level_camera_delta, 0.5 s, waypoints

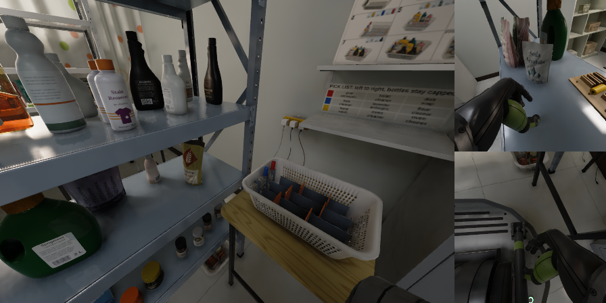R 146 966 29, -27 82 -50, 3 53 85, 36, tips 15 21 124, 24 72 125, 6 72 125, -10 41 66, -21 39 59. L -740 434 -91, -38 87 32, 71 6 70, 20, tips 15 -22 124, 15 -71 125, 6 -44 75, -10 -40 66, -21 -39 60. Base. Head -29 29. Camera 1286, 0 48 88, 100 0 0

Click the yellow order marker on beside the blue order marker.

R501500500500500500501t500500500m500500499l500500500 L434505568500500500501t500499500i499500500m499500500r500500500l500500500 B500500500
